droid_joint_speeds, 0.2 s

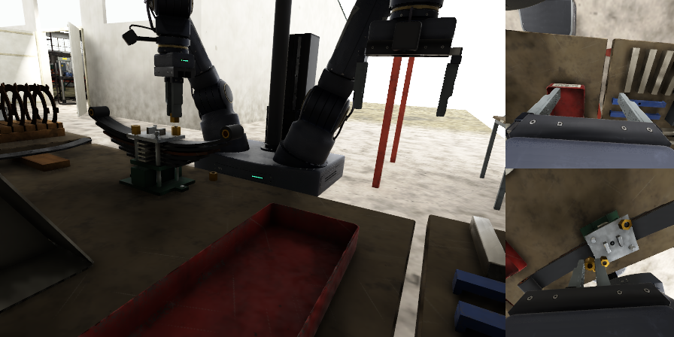R joints -16 30 25 92 -29 76 -108, 419 -25 184, 0 0 -100, -36 -93 0, 18. L joints 11 4 -10 88 -18 80 -19, 376 423 234, 0 0 -100, 0 100 0, 110. Torso joints 443. Base. Camera 914 484 258, -82 -49 -28, -53 85 5

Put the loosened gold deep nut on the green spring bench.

[-0.52, -0.12, -0.33, 0.19, 0.24, -0.10, 2.24, 0.89, 0.00, 0.00, 0.00, 0.00, 0.00, 0.00, 0.00, 0.00, 0.000, 0.000, 0.000, 0.00]
